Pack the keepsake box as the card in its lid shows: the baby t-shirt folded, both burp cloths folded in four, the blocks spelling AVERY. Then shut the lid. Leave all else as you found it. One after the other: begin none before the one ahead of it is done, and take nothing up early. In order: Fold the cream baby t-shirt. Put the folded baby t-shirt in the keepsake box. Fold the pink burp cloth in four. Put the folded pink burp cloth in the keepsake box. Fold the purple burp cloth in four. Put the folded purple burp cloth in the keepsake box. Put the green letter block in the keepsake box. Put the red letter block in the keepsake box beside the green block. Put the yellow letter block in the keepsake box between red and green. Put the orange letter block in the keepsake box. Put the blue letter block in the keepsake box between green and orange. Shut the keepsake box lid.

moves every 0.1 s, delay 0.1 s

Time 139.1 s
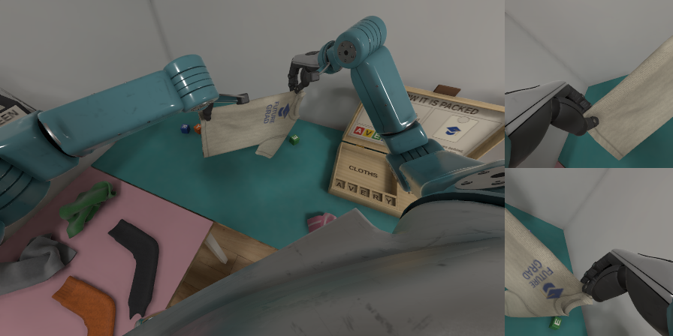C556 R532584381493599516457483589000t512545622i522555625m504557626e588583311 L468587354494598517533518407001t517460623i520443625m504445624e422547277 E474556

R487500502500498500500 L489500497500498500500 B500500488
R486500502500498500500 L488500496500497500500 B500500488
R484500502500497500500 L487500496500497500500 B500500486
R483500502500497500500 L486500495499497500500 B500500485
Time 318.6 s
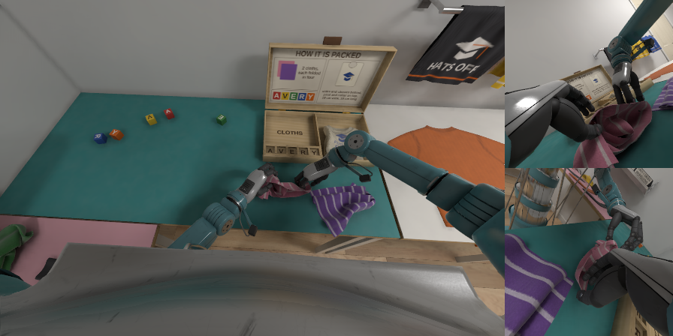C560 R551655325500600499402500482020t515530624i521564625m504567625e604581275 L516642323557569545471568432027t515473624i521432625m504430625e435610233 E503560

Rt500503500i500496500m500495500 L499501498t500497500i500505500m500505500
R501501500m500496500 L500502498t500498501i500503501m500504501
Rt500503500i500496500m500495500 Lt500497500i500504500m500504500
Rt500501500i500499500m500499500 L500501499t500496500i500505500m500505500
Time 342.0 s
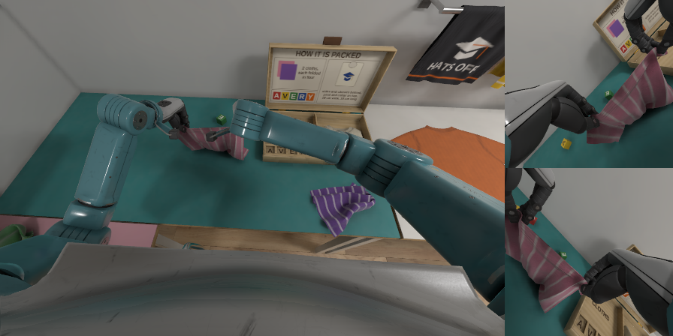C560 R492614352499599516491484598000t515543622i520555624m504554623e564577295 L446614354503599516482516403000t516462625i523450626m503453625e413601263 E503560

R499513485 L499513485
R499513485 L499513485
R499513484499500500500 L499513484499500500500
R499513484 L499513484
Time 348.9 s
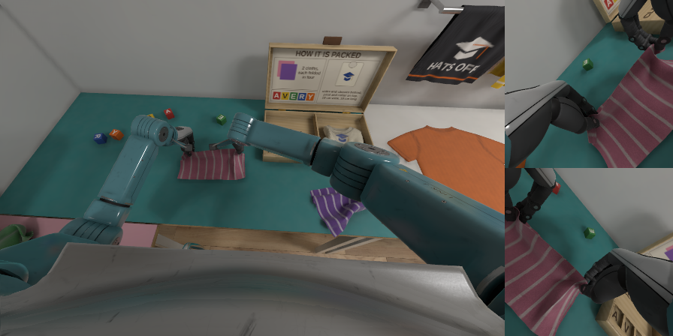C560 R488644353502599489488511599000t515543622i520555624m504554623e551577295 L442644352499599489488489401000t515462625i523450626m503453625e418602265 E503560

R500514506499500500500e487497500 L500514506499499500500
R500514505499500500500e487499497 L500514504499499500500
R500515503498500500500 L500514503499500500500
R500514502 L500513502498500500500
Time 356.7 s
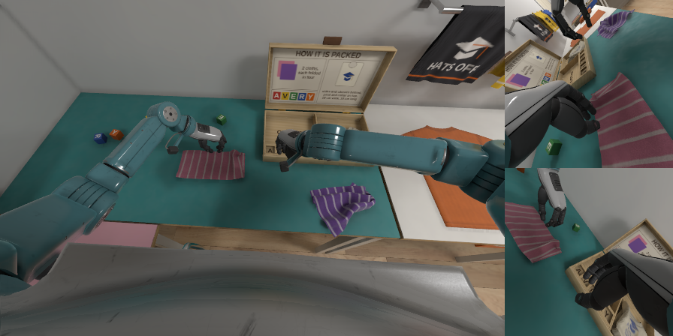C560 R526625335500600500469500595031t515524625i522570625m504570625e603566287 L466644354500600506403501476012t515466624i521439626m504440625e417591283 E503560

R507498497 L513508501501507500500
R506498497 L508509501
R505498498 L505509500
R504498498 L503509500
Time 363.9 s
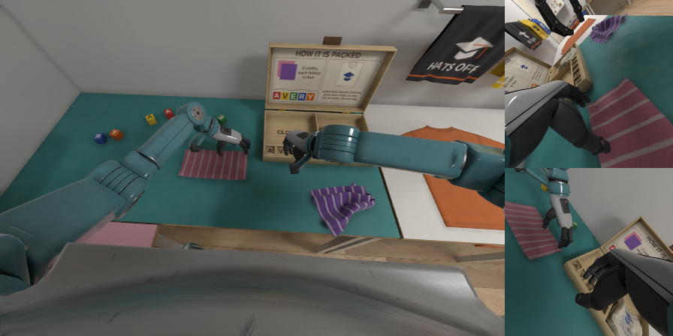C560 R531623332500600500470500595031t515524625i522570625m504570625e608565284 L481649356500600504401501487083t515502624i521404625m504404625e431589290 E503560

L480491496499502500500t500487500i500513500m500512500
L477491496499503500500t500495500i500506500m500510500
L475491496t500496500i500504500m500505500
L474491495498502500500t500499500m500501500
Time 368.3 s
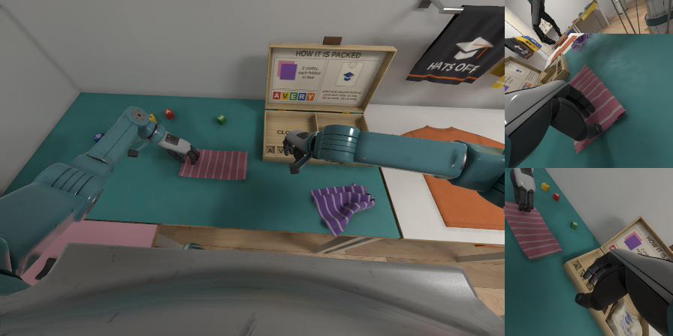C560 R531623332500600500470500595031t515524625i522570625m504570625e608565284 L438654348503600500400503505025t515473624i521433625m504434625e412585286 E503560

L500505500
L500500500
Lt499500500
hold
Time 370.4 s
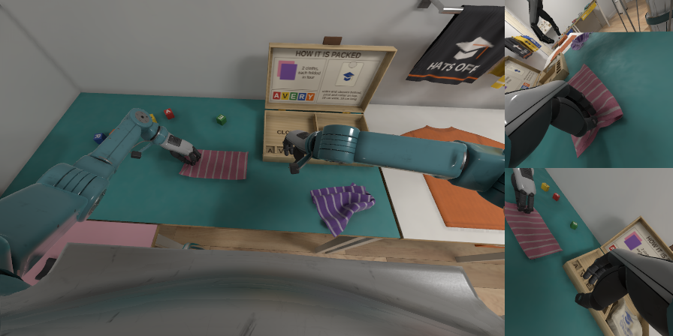C560 R531623332500600500470500595031t515524625i522570625m504570625e608565285 L440656348503600500400503505001t516458621i521443623m504440623e413586287 E503560

Lt500495499i499504499m500503500
L502502500
L502503500i500505499
Lt501494498m500502499
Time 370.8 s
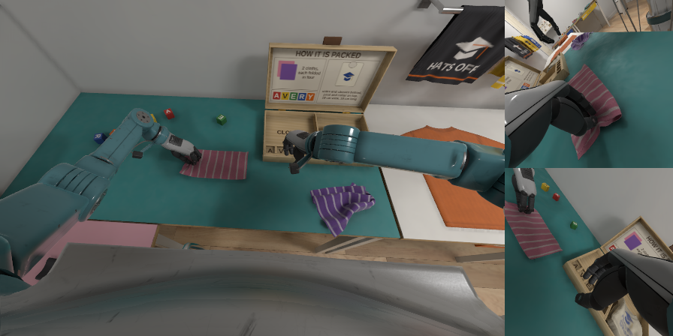C560 R531623332500600500470500595031t515524625i522570625m504570625e608565285 L440656348504600500400504505000t516457621i520443624m504443624e414586287 E503560

Lt501493498i500506499
L500503499i500506498m500503499
hold
L500503499
Lt500492497
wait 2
L501497499
L502491499
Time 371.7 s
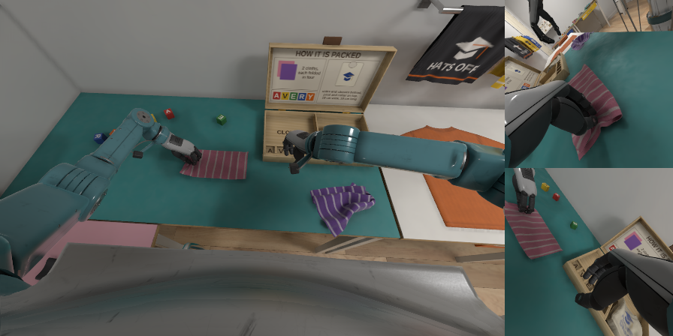C560 R531623332500600500470500595031t515524625i522570625m504570625e607565285 L441655348504600500400504505000t516457622i521444624m504444624e414586287 E503560

L502486500
L503485500i499507498m500502500
L506486500499499499500
L508486500
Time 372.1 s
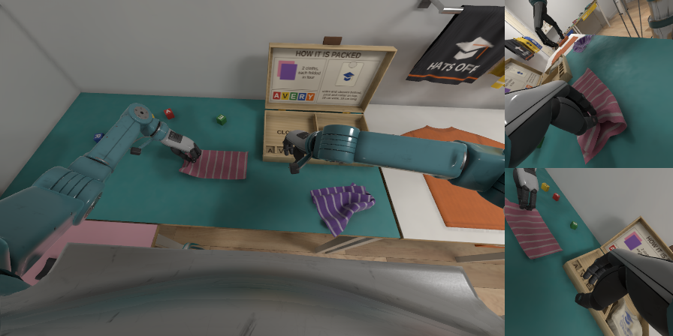C560 R531623332500600500470500595031t515524625i522570625m504570625e608565285 L442650348503600500400503505000t516457622i521444624m504445624e411586285 E503560

L509486499t501491497m500502499
L509487499i500508497
L510488499500500499500
L512489500
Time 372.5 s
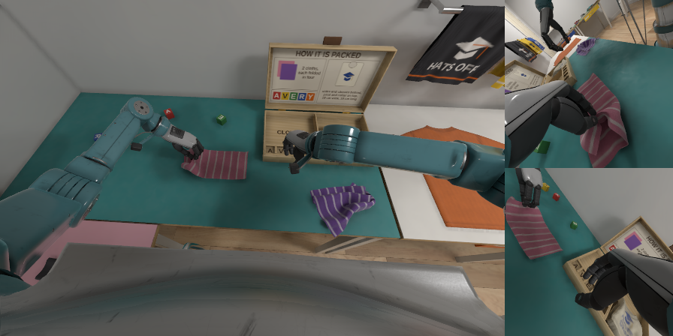C560 R531623332500600500470500595031t515524625i522570625m504570625e608565285 L446644348504600499400504504000t516457622i520444625m504446624e410587284 E503560

L514490500
L515490499
L515491499500500499500
L516493499
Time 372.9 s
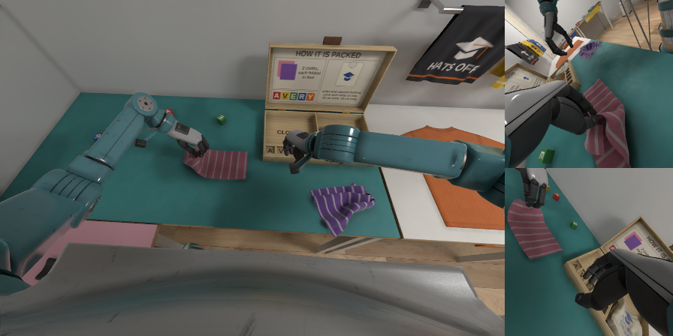C560 R531623332500600500470500595031t515524625i522570625m504570625e608565284 L452640347505600499400505504000t516457622i521444625m504446623e411587284 E503560

L517494499500499499500
L517495499
L518496499
L518497499
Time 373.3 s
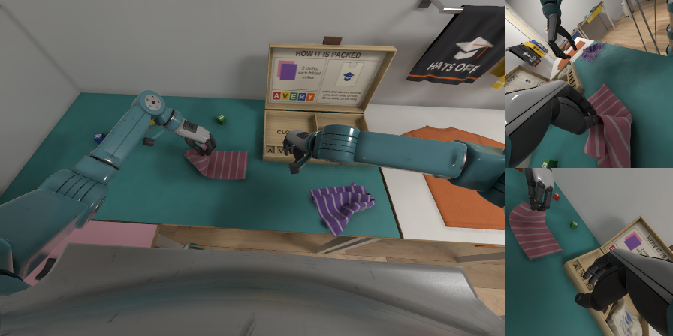C560 R531623332500600500470500595031t515524625i522570625m504570625e608565284 L459637347506600499400506503000t516457622i521444625m504446623e413588284 E503560

L518498499500500499500
L517499499
L517501499
L517502500
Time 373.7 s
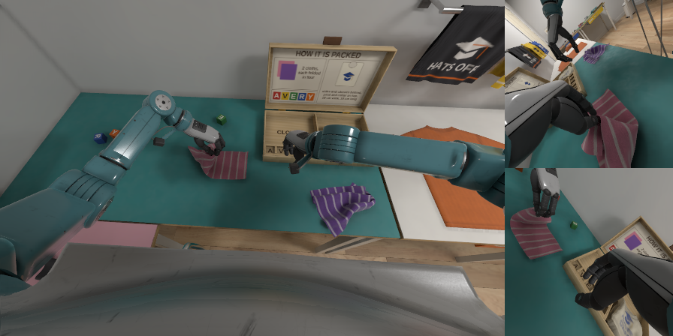C560 R531623332500600500470500595031t515524625i522570625m504570625e608565284 L467636347507600499400507503000t516457622i521444625m504446623e416589285 E503560

L517503500
L516505499500499499500
L516506498
L514507499
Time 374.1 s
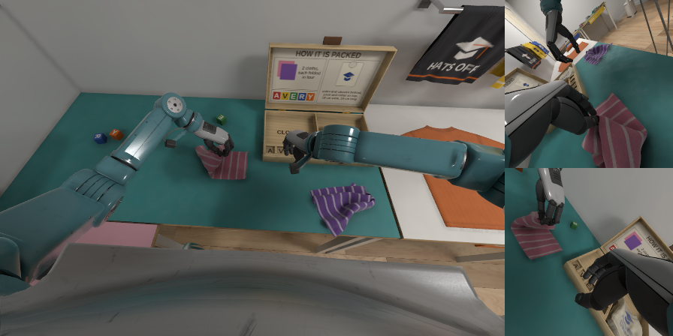C560 R531623332500600500470500595031t515524625i522570625m504570625e608565284 L474638346508600499400508502000t516457622i521444625m504446623e420590285 E503560

L514508500
L513509500
L511510499500500499500
L510510499
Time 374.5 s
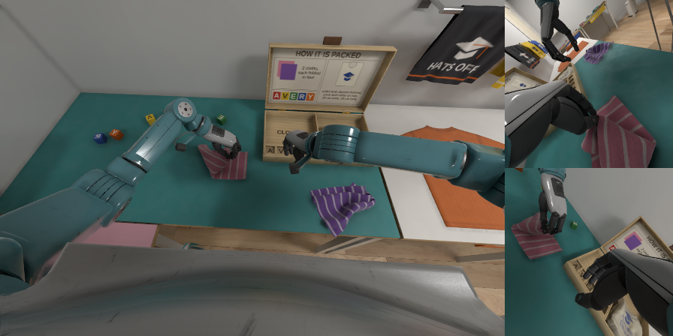C560 R531623332500600500470500595031t515524625i522570625m504570625e608565284 L480642346508600499400508502000t516457622i521444625m504446623e424591286 E503560

L509512499
L508512500
L506513500
L505513500501499499500
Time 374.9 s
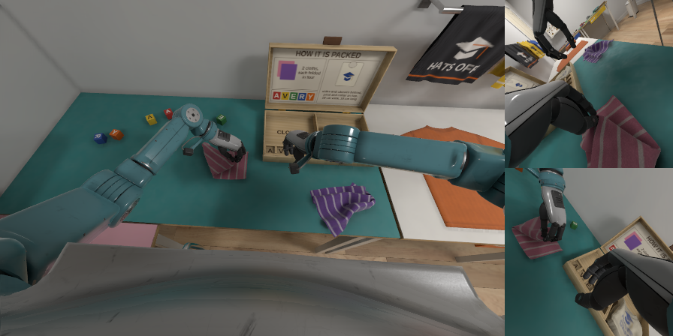C560 R531623332500600500470500595031t515524625i522570625m504570625e607565284 L484647346509600499400509502000t516457622i521444625m504446623e428592286 E503560

L503514499
L502513499
L501508500
hold
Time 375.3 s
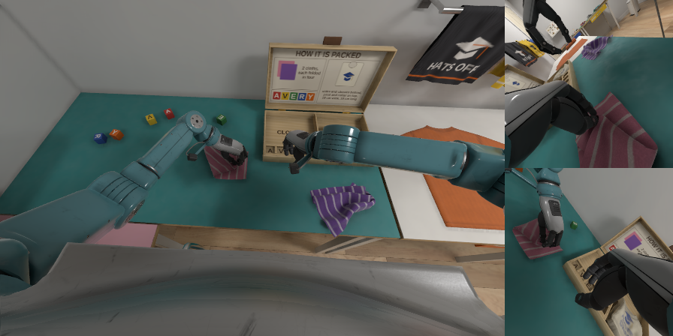C560 R531623332500600500470500595031t515524625i522570625m504570625e608565284 L485652346510600500400510501000t516457622i521443625m504446623e430593286 E503560

L500500500
hold
hold
L500500500500500498500t500493498i500507498m500501500
L500500500500500496500t500499500i500503499m500499501
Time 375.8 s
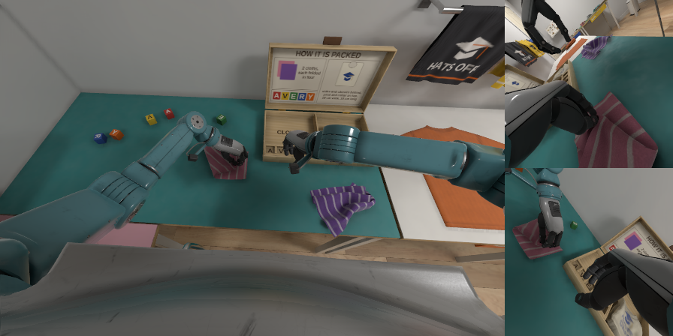C560 R531623332500600500470500595031t515524625i522570625m504570625e608565284 L485653346510600500400510501000t516457622i521443625m504446623e431593286 E503560

L500500500500500495500t499511502i500494501m500492502
L500500500500500495500t499516502i500490501m500488502
L502500500500500496500t499517502i500489501m500489501
L505500500t500509500i500494500
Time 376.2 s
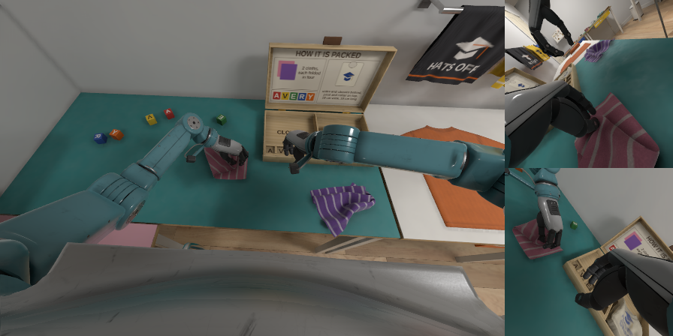C560 R531623332500600500470500595031t515524625i522570625m504570625e608565284 L485653346517599500401517501016t515468624i521437626m504437625e431593285 E503560

L507500500t500503500
L507500500
L507501499
L507501499
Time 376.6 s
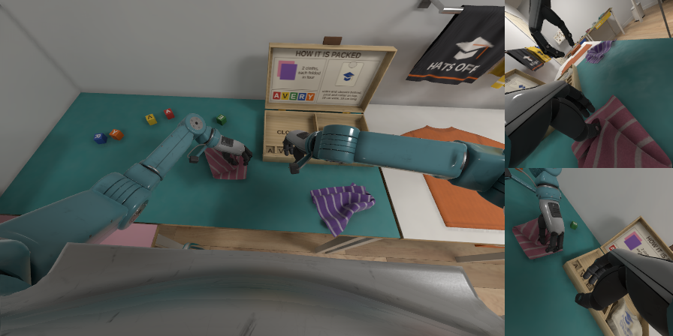C560 R531623332500600500470500595031t515524625i522570625m504570625e608565284 L488653346518598500402518501026t515474624i521433625m504433625e432593285 E503560

L508500499
L508500500
L506498500
L503493500500500501500
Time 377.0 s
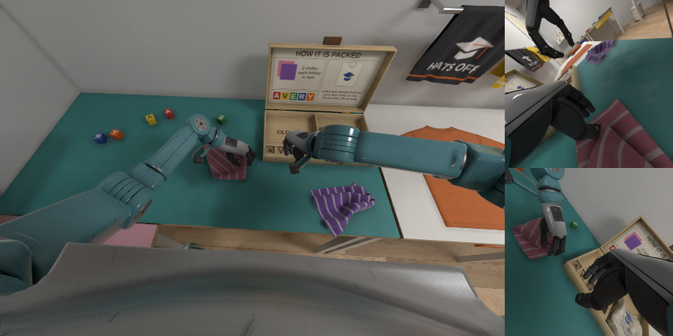C560 R531623332500600500470500595031t515524625i522570625m504570625e608565284 L492653346518598500402518501026t515474624i521433625m504433625e434593286 E503560

L502490500500500502500
L502490500
L502490500500500502500
L502489500
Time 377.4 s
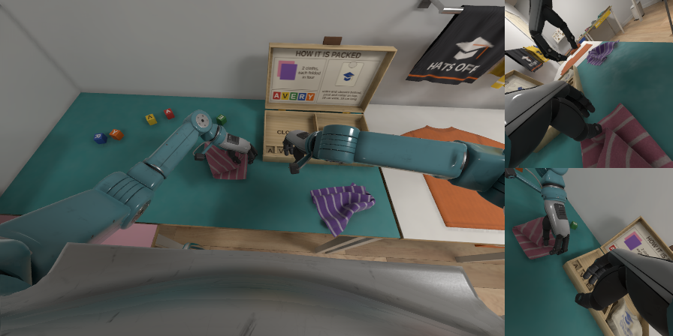C560 R531623332500600500470500595031t515524625i522570625m504570625e608565284 L493649346516599500401516501026t515474624i521433625m504433625e433593286 E503560

L495488500500498501500
L483488500499494502500
L475488499499492502500
L474487499500492502500
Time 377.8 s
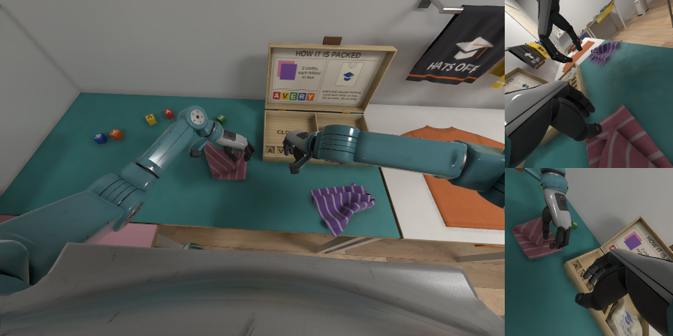C560 R531623332500600500470500595031t515524625i522570625m504570625e608565284 L488644346513599500401513495026t515473624i521433625m504433625e429593285 E503560

L474488500500492502500
L474488501499492502500
L474488500499492502500
L474487500499492503500
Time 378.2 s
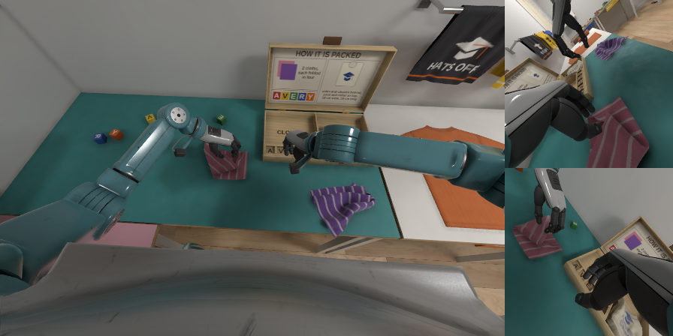C560 R531623332500600500470500595031t515524625i522570625m504570625e608565284 L477638345510600501402510483026t515473624i521433625m504433625e420594280 E503560

L474487500499492503500
L474488500500491502500
L471490500500490502500
L466493498499488502500
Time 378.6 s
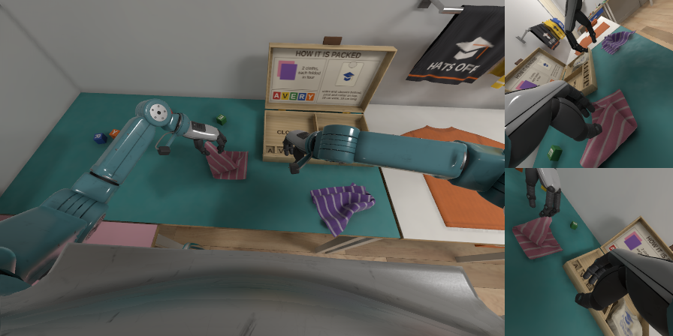C560 R531623332500600500470500595031t515524625i522570625m504570625e608565284 L465633345506600502405506470026t515473624i521433625m504433625e412593276 E503560

L464495497499487501500
L463496497499486501500
L463495498499486501500
L463495498499486501500
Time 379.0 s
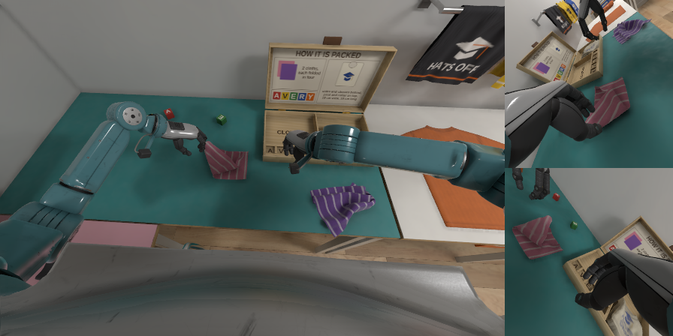C560 R531623332500600500470500595031t515524625i522570625m504570625e608565284 L449630344504600501412504452026t515473624i521433625m504433625e403592269 E503560

L463496497499486502500
L463496497499486502500
L463496498500487501500
L464495498500487501500
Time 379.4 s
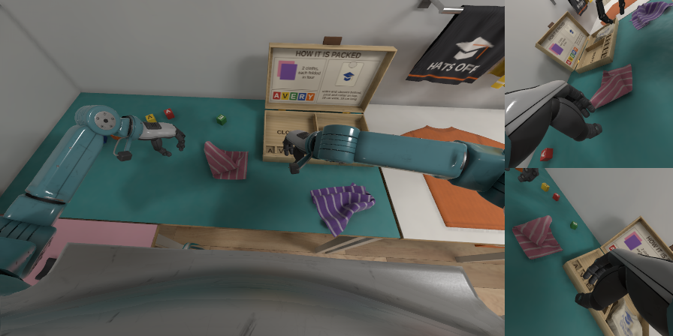C560 R531623332500600500470500595031t515524625i522570625m504570625e608565284 L433628343502600501424501435026t515473624i521433625m504433625e395589262 E503560

L473497498499490501500
L488499499499495501500
L498500500
hold
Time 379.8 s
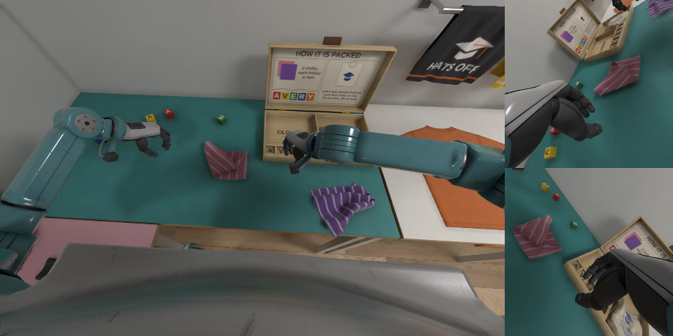C560 R531623332500600500470500595031t515524625i522570625m504570625e608565284 L424627342500600500432500426026t515473624i521433625m504433625e390587257 E503560

Rt500502500i500499500
R492503504501501500500t500507500i500494500m500494500
R481508511502502501500t500513500i500488500m500488500
R473511516503502501500i500488500m500488500
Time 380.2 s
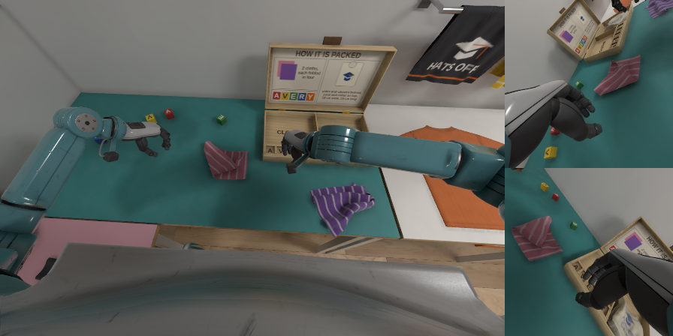C560 R529624334500600501471499596025t515527625i522567626m504567625e606565285 L424627342500600500432500426026t515473624i521433625m504433625e390587258 E503560

R470511518504502501500t501503499i499498499m500499499
R471511517504502501500t501508497i499495498m500498499
R471512516504502501500t500501500i500498500m500499500
R471511517504503501500t500507498i500494499m500495499e469509510
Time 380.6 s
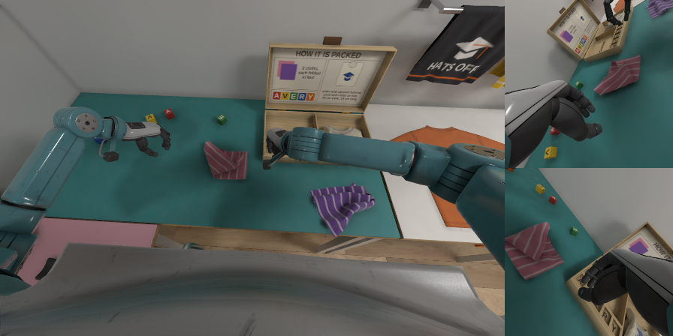C560 R516629341498600506474494596007t516537623i521559624m504560625e594571290 L424627342500600500432500426026t515473624i521433625m504433625e390587258 E503560

R471511517504503501500t501509497i500492498m500495499e468507509
R471511517504502501500t501513495i499491496m500495498
R471512516504502501500t500496502i500503501m500502501
R474511514503503501500t500496502i500502501m500502501
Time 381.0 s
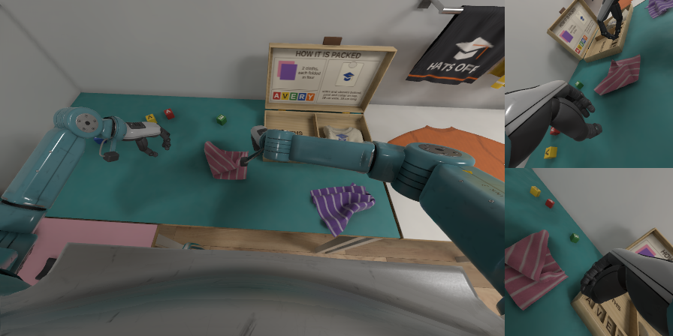C560 R504635349497599511477488597000t515544621i521553624m504555623e580575294 L424627342500600500432500426026t515473624i521433625m504433625e390587258 E503560

R477511511502503500500
R479512509501503500500t500497501i500501501m500500501
R480512508500503500500t500503500i500499500m500499500
R480511508500503500500t500498501i500501501m500501501
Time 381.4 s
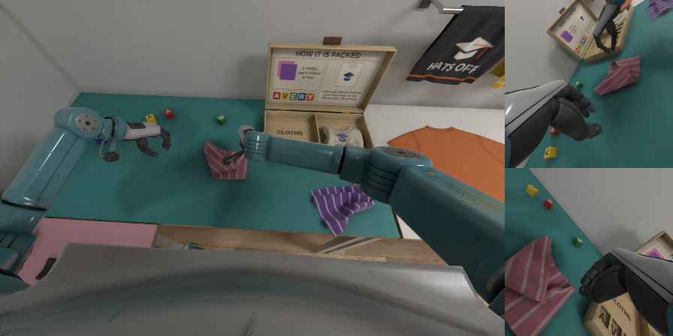C560 R494640353498599513482487597003t515539624i521556625m504557625e566579294 L424627342500600500432500426026t515473624i521433625m504433625e390587258 E503560

R479511508501502500500m500499500
R479511508501503500500e469499499
R480511508500503500500m500499500
R485511507500502500500
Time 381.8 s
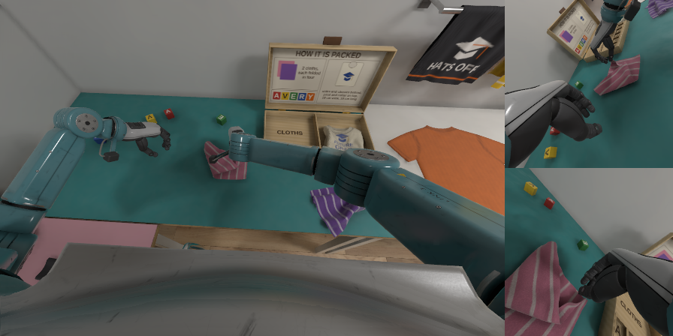C560 R485644357499599514486486598004t515538624i521556626m504556625e553579293 L424627342500600500432500426026t515473624i521433625m504433625e390587258 E503560

R492512503
R497513500
R498513500
R498512501
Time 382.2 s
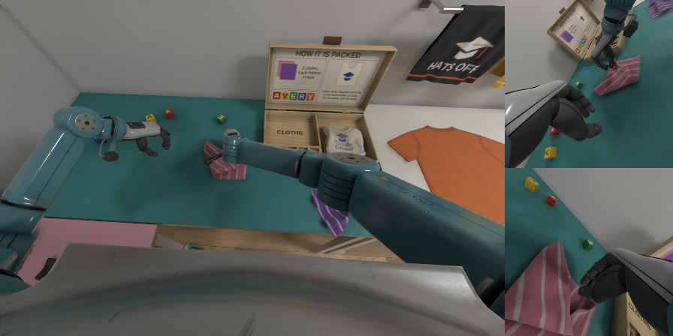C560 R481650358499599514487486598004t515538624i521557626m504556625e544579291 L424627342500600500432500426026t515473624i521433625m504433625e390587258 E503560

R498513501
R500510500
R505504499
R509500500
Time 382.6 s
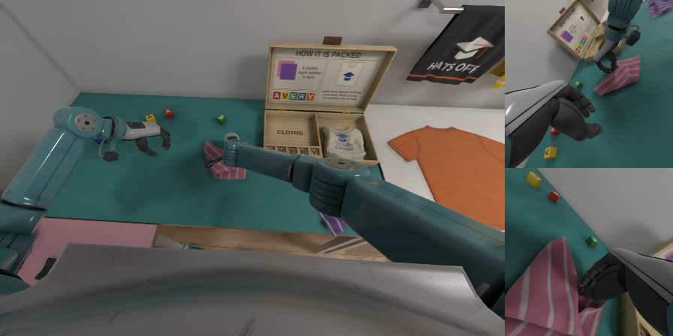C560 R481654358499599514487486598004t515538624i521557626m504556625e540580289 L424627342500600500432500426026t515473624i521433625m504433625e390587258 E503560

R510500500
R510500500
R510500499
R507500499
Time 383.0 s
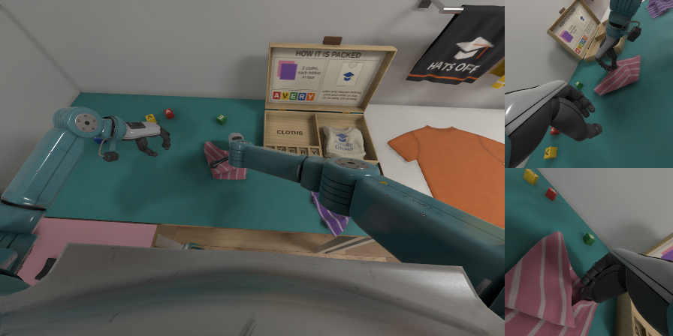C560 R485654358499599514487486598004t515538624i521557626m504556625e545582290 L424627342500600500432500426026t515473624i521433625m504433625e390587258 E503560

hold
R500500500
hold
hold
R502500500500500501500
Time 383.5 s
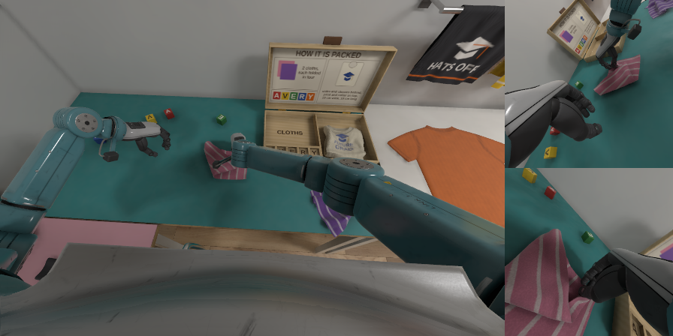C560 R487654358499599514487486598004t515538624i521557626m504556625e548582290 L424627342500600500432500426026t515473624i521433625m504433625e390587258 E503560

R506500500
R509500500
R510501500
R509501500
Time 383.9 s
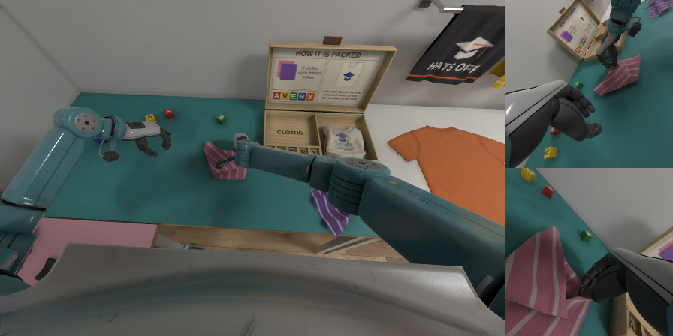C560 R489654358498599514487486598004t515538624i521557626m504556625e550582290 L424627342500600500432500426026t515473624i521433625m504433625e390587257 E503560

R510500500e510498502
R510500499e510498502
R510500499e510500502
R509501499
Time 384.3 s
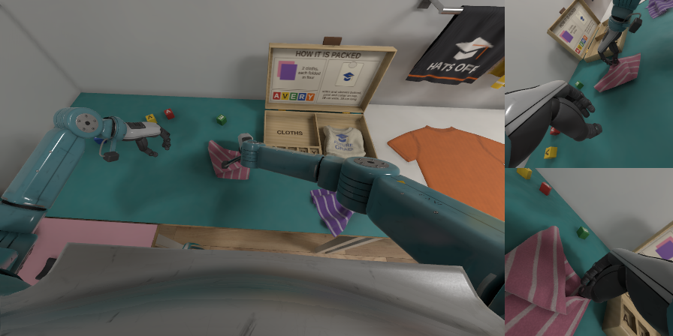C560 R493654358498599514487486598004t516538624i521557626m504556625e555582291 L424627342500600500432500426026t515473624i521433625m504433625e390587258 E503560

R509500500
R509500500
R510500500t499499500
R510495498499499500500
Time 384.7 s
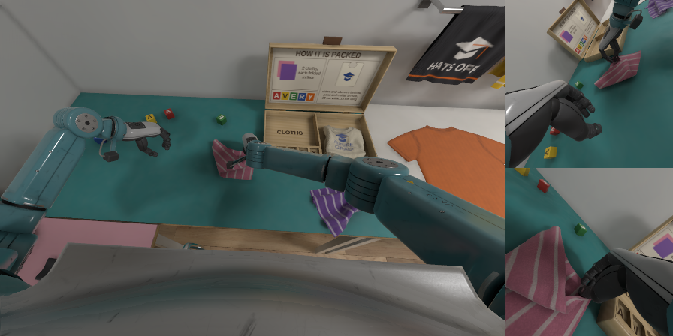C560 R497654358498599514487486598004t516538624i521557626m504556625e559583291 L424627342500600500432500426026t515473624i521433625m504433625e390587258 E503560

R510487496498498500500
R509480495498497500500
R509479494498496499500
R509479493498496499500t500501500
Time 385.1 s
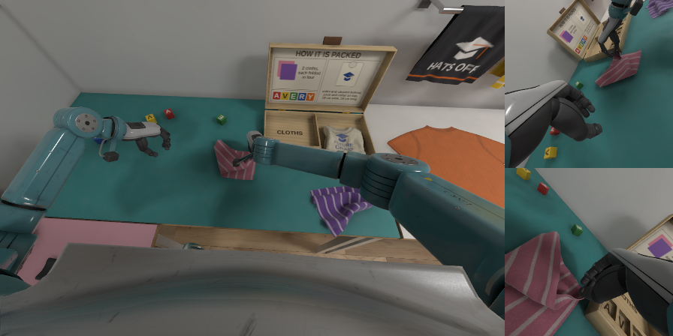C560 R501648356498599511484488598005t515537625i521556626m504556625e567581292 L424627342500600500432500426026t515473624i521433625m504433625e390587258 E503560

R509479494497496500500e520487506
R513481491497496500500t500495500i500506500m500506500e523487504
R518483486498497499500t500489500i500511500m500512500e527490500
R521485481498498499500t500487500i500513500m500513500e529492496
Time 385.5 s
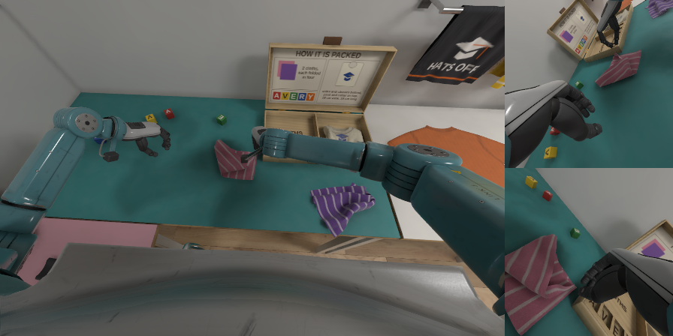C560 R507640352498600508478492597009t515535625i521559626m504559625e576576294 L424627342500600500432500426026t515473624i521433625m504433625e390587257 E503560

R522485480497498500500e530491495
R522486481497498500500
R522486481497498499500
R522485481497497499500
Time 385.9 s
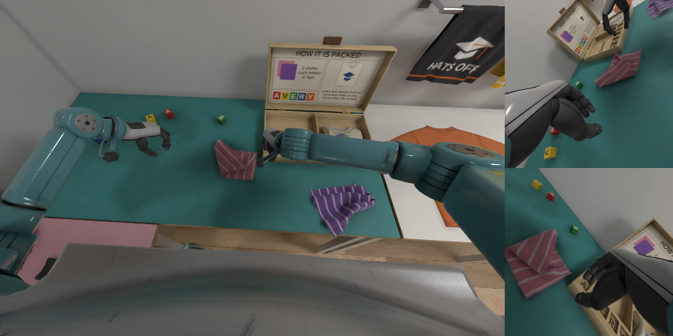C560 R516633343498600505475495597031t515524624i521570626m504570625e589573292 L424627342500600500432500426026t515473624i521433625m504433625e390587257 E503560

R522485481497497499500
R522485481498498499500
R522485481498498499500
R516489486
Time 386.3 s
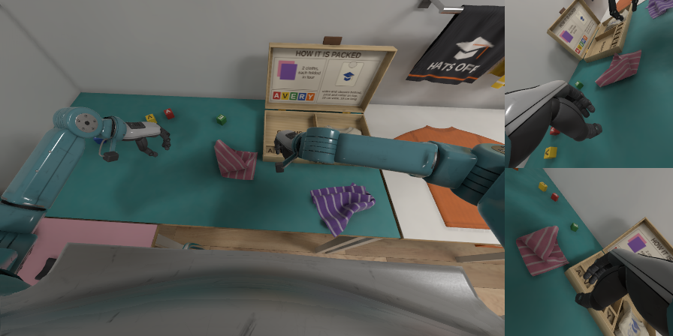C560 R526627335499600502471498596031t515524624i521570626m504570625e601568288 L424627342500600500432500426026t515473624i521433625m504433625e390587257 E503560

R507495494499499500500
hold
R499501501499500500500
hold
